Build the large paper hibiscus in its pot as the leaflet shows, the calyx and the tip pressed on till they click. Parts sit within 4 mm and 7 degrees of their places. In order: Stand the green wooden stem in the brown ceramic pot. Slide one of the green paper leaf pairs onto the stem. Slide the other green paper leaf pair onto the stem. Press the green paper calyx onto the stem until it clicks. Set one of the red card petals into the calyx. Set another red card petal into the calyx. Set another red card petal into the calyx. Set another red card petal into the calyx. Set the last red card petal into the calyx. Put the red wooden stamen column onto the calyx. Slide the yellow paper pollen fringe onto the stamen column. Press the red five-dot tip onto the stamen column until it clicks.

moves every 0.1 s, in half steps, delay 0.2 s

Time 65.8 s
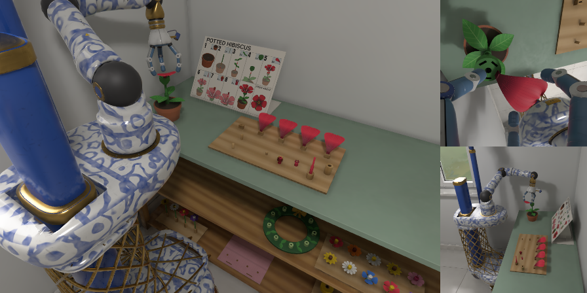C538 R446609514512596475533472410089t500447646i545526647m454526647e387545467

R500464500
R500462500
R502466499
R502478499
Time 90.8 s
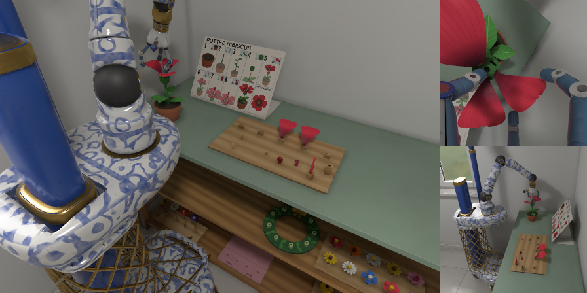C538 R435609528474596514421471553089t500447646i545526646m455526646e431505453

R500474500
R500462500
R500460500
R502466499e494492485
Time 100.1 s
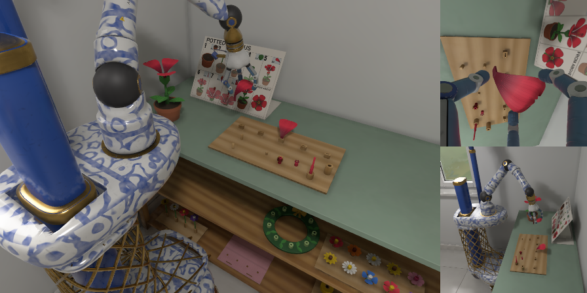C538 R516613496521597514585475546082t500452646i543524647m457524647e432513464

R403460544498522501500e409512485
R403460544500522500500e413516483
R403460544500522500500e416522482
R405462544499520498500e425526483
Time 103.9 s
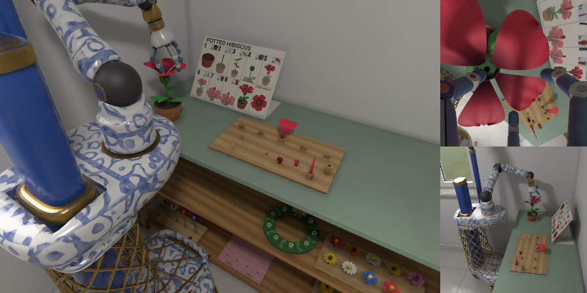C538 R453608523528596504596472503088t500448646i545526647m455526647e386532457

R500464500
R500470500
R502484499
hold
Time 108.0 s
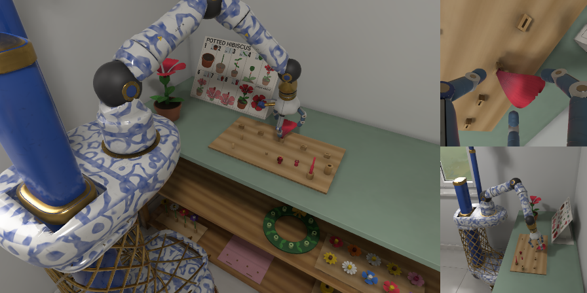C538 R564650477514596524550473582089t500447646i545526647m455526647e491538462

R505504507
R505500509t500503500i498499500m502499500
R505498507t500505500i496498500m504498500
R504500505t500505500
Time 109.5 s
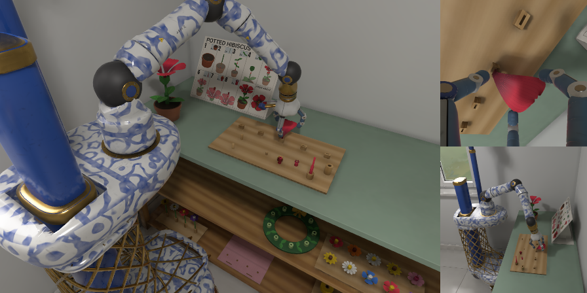C538 R565652479514596524550473582082t500452646i543524647m457524647e492540462

R500492500
R498494501
hold
hold
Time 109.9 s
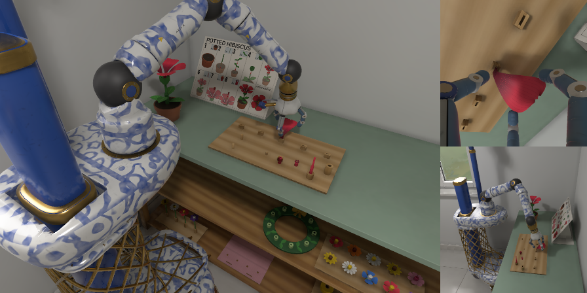C538 R565650478514596524550473582082t500452646i543524647m457524647e492539462

hold
R500494500
R500488500
R500482500
R500478500e491494503
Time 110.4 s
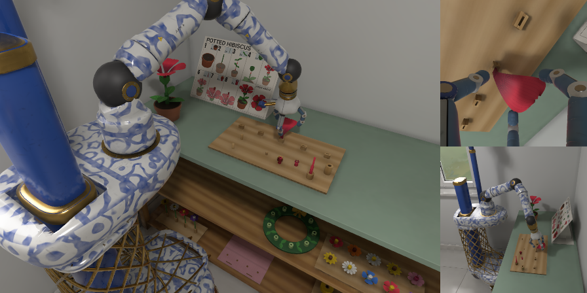C538 R565649478514596524550473582082t500452646i543524647m457524647e491539462

R500472500
R498466501
R482470504497490499500
R463476509493478498500
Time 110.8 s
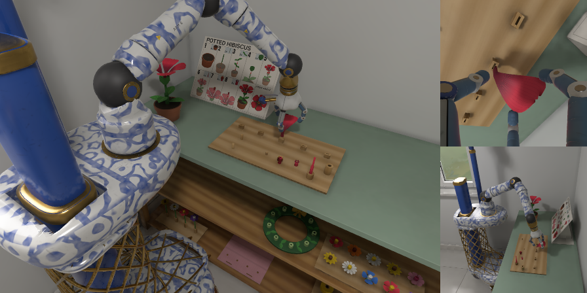C538 R565643479514596524550473582082t500452646i543524647m457524647e489536462

R442472517489466498500
R425464523487456499500
R414458528486448497500e435454509
R406456528486444497500e427454506
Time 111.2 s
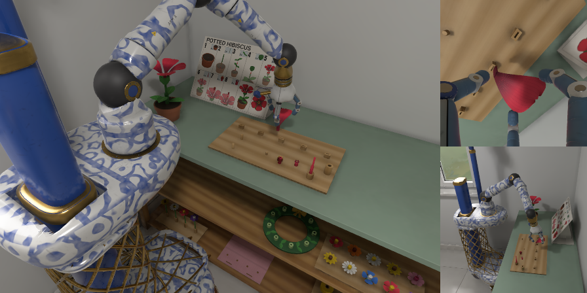C538 R555637481512597520532477592082t500452646i543524647m457524647e480527463

R404456529485442499500
R404456529485442501500
R404456529486442503500
R402454530486440503500
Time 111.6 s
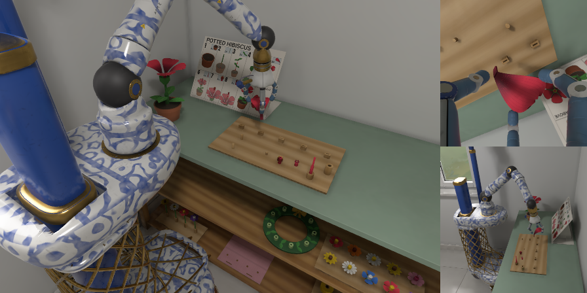C538 R535627487507599514490487599082t500452646i543524647m457524647e464517462

R405454531489440504500e442468481
R404454529489440504500e446470480
R404454529489440506500e452472475
R404454529492440507500e460476472
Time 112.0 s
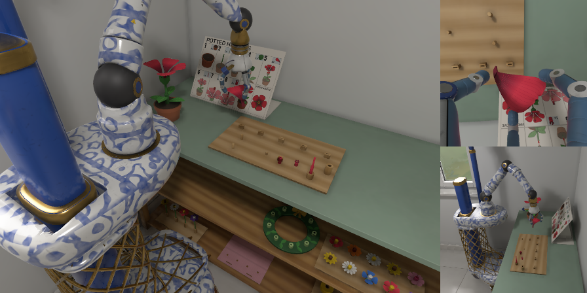C538 R513617494501600507447494585082t500452646i543524647m457524647e451508457

R405454531492440507500
R405454531492440507500
R405456531493442509500
R404456529493442511500
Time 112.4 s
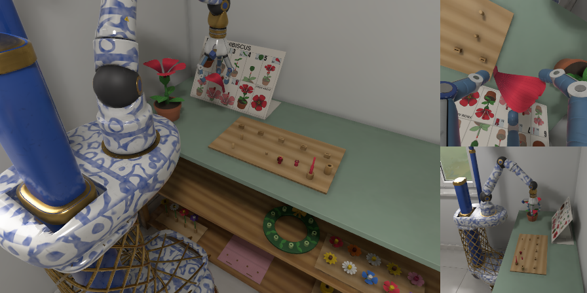C538 R492607500496600500415496553082t500452646i543524647m457524647e443503450

R406454528496442512500
R405454531497440514500
R405454531497440514500e481500501
R403460532497442516500e481502507
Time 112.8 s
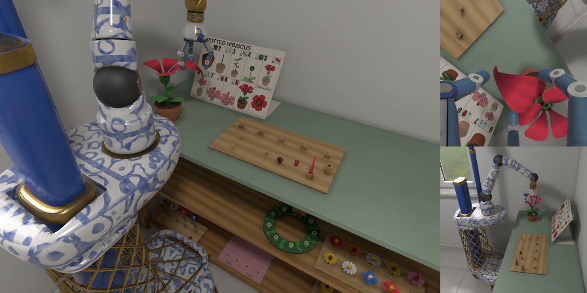C538 R471597506490599493401491512082t500452646i543524647m457524647e439501446

R402480530500442517500e485508516
R405504531500442517500
R414528528500448517500
R433542521501460515500
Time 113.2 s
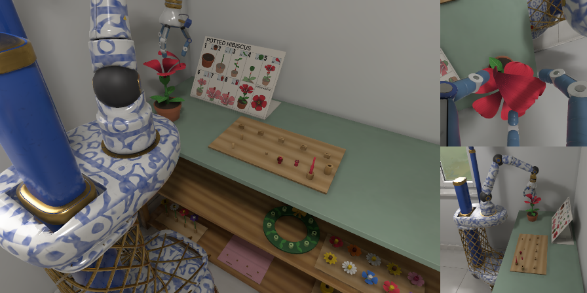C538 R452590512485598486406482472082t500452646i543524647m457524647e436502448

R456540514502474510500
R476532509502486506500
R489518504501494504500
hold
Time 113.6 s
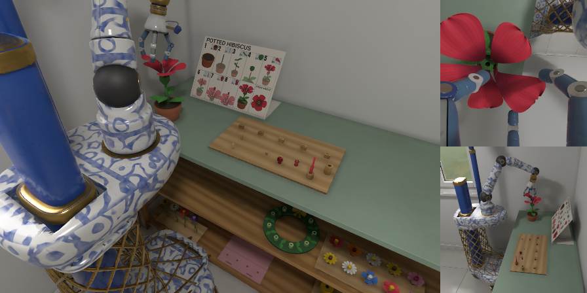C538 R436598516481596481421473444082t500452646i543524647m457524647e433506455

hold
R501512497502500499500
R501522497
R502520499
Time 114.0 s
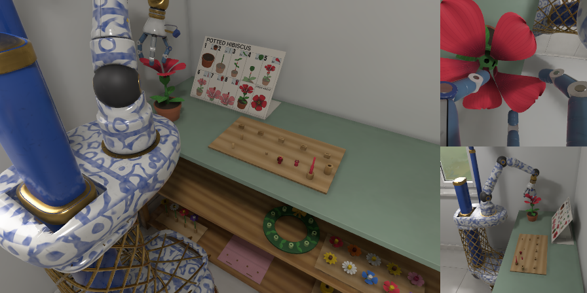C538 R435600517480596481423473442082t500452646i543524647m457524647e433507456

R502516499
R502516499
R502516499502500499500
R503516501
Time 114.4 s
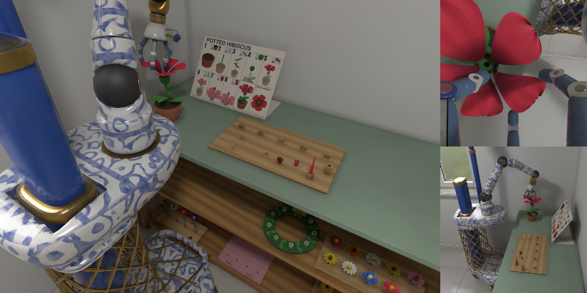C538 R435605517480596481423473442082t500452646i543524647m457524647e433508457

R503516501
R501512502
R500504500
hold
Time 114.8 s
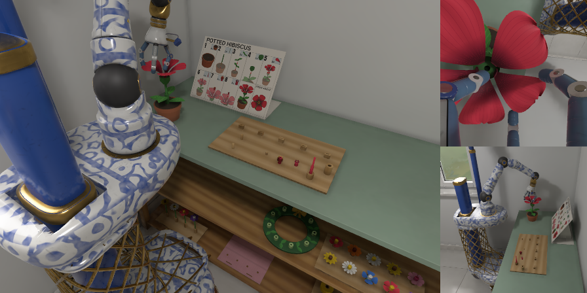C538 R435609517481596482423473442082t500452646i543524647m457524647e433509458

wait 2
Rt500499500
Rt500497500i500501500m500501500
Rt500495500i502502500m498502500
hold
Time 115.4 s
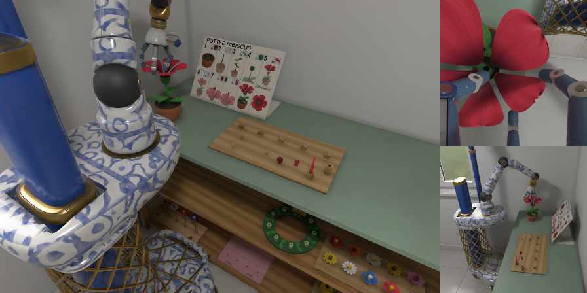C538 R435609517481596482423474442083t500452646i543524647m457524647e433509458

Ri502502499
hold
R500494500
R500484500
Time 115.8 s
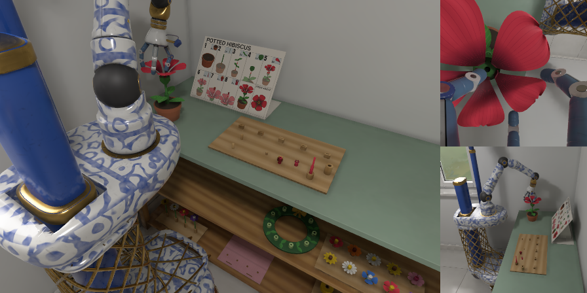C538 R435609517481596482423474442088t500448646i545526646m455526647e433509458

R500470500
R500462500e495490487
R500462500e495492487
R500468500e498494490
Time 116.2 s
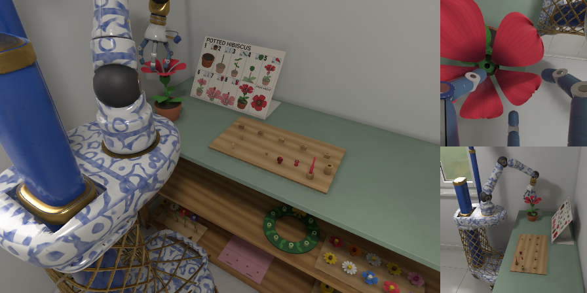C538 R435603517481596482423474442089t500448646i546527646m455526647e433507456

R502480499
R500492500
hold
hold
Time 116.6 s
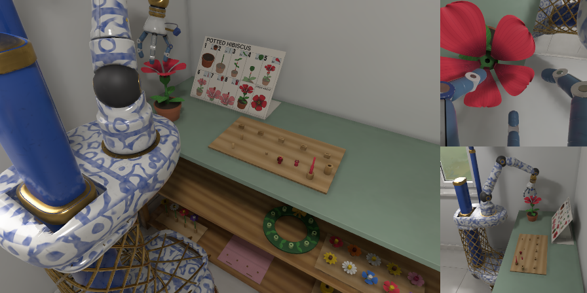C538 R435598517481596482423474442089t500448646i546527646m455526647e433506455

R519498487499508498500t500501500i499499500m501500499
R539496473499516496500t500507500i494496500m506497499
R561494456498524494500t500512500i489494501m510494500
R578496445497532491500t500512500i489494500m510494500
R590504439494536489500t500512500i490494500m510494500
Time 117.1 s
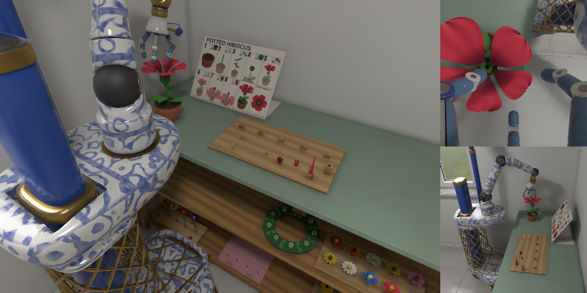C538 R441598513481597483418475448082t500451647i543525646m458524646e435503450

R594512437496538489500t500512500i490494500m510494500
R595516435496538489500t500512500i490494500m510494500e515488477
R595518435497538491500t500512500i490494500m510494500e516492486
R593524435497538491500t500510500i490494500m510494500e520496490
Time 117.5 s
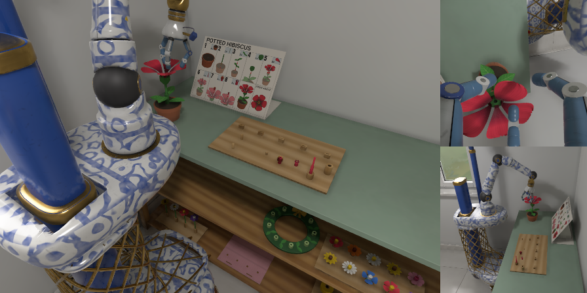C538 R459599501483597485407480471056t500465647i532519646m469518646e439500445

R593528435496538489500t500505500i496498500m504498500e523500498
R592530438496538489500t500504500i496498500m504498500e523504504
R592530438498538490500t500503499i497498499m503498499e527508509
R592530438498538490500t500508496i489494495m511494495e530510512
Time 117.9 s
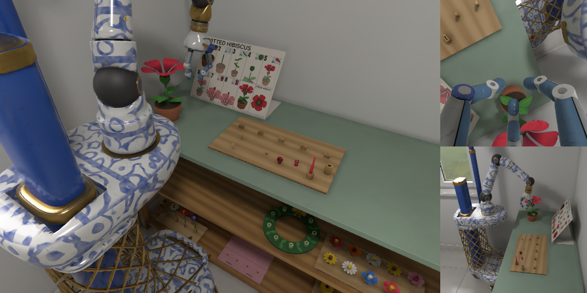C538 R482605485486598488401487504031t500478647i521512647m479512647e445499443

R593530435498538490500t500501500i499500500m501500500e535514519
R594530437498538490500t500504499i494497498m506497498e540518521
R592530438499538492500t500496502i503502502m496502502e545522524
R592530438499538492500i502501502
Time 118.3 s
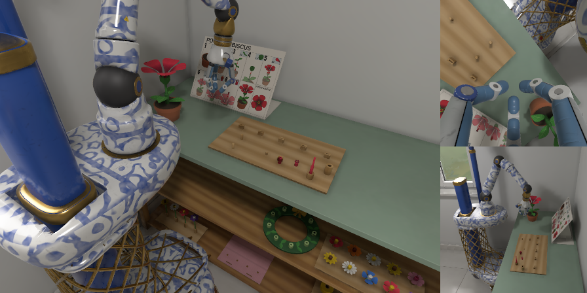C538 R503612471489599490406493533019t500482645i515509645m485509645e453503447

R594530437501538491500m497502502
R594530437501538491500
R594530437499538492500e565538514
R594532437501538491500e568542511
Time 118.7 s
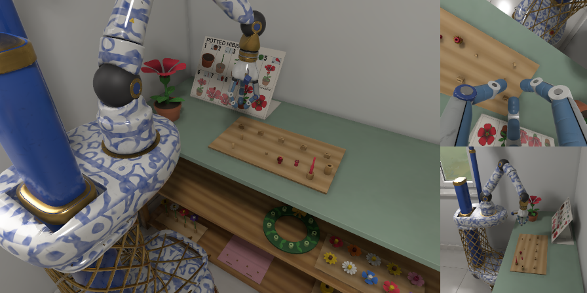C538 R524619457492599493419497559025t500480646i517510647m483510646e467509451

R592532438501538491500e571544501
R592528438502538493500e573546494
R595530439502540493500e575550489
R595530439504538492500e574552481
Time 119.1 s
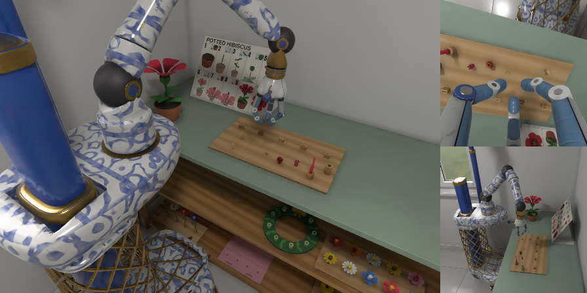C538 R545626443495600495440501580025t500480646i518511647m483510647e483519452

R595530439504538492500
R585528443502536493500
R577526450502532493500
R559518463502524495500
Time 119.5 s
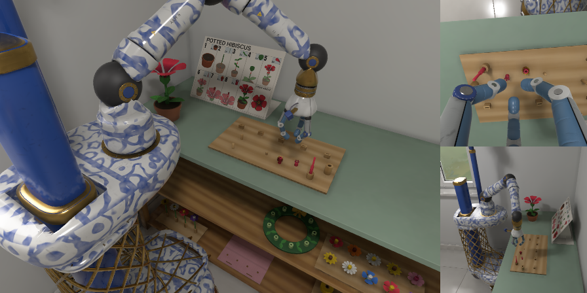C538 R566633429497600498466501594025t500480646i518511647m483510647e500532446

R538512477503516497500
R520506490
hold
hold
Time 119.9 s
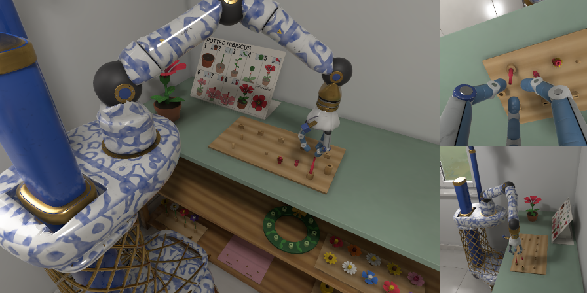C538 R577637422499600500482500598025t500480646i518511647m483510647e507539441

hold
R500514500499500498500
R500530500e505518509
R500538500
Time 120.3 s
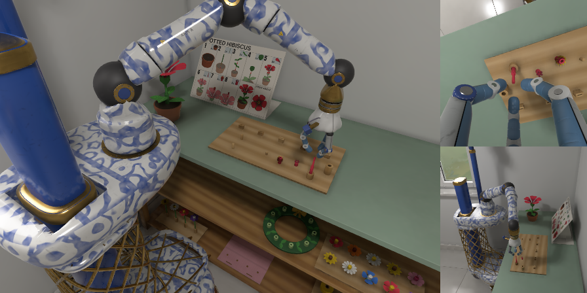C538 R577637422500600500482500598025t500480646i518511647m483510647e507539441

R501542502
R500544500
R498544501
R498538501
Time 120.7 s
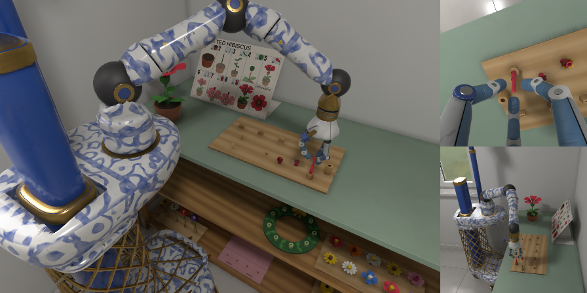C538 R578646422500600500482501598025t500480646i518511647m483510647e509544442

R500528500
R500514500
hold
hold
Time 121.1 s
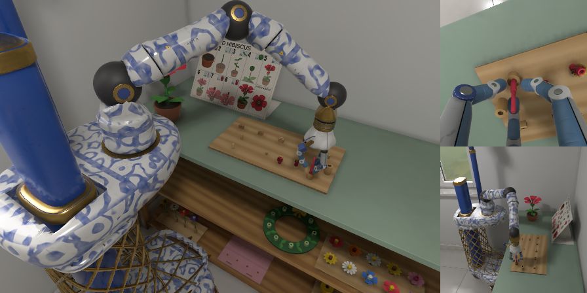C538 R577653422500600500482501598025t500480646i518511647m483510647e511547442

Rt500502500i497498500m502498500
Rt500504500i495497500m504497500
R500500500t500504500
Rt500504500i495497499m505498500
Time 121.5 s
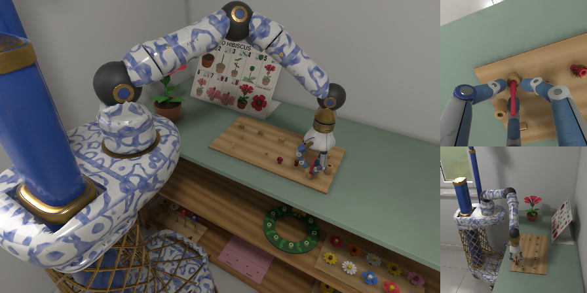C538 R577654422501600500482501598021t500481646i516509647m484509647e511548442

Rt500504500i495497499m505498500
Rt500504500i495497500m505498500
Rt500504500m505497500
Rt500504500i496497500m505497500
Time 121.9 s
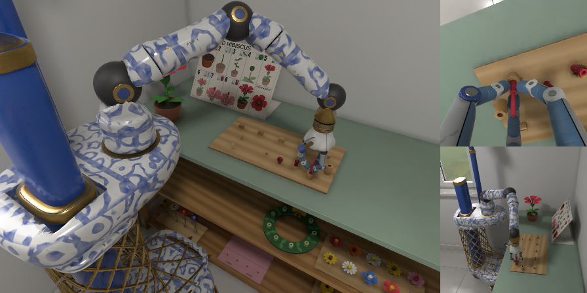C538 R577654422501600500482501598009t500486646i510506646m489507647e511548442

Rt500501499i498498498m502498498
Rt500502498i495497496m504497496
R500500500i495498497
R500494500i496498498m504498498
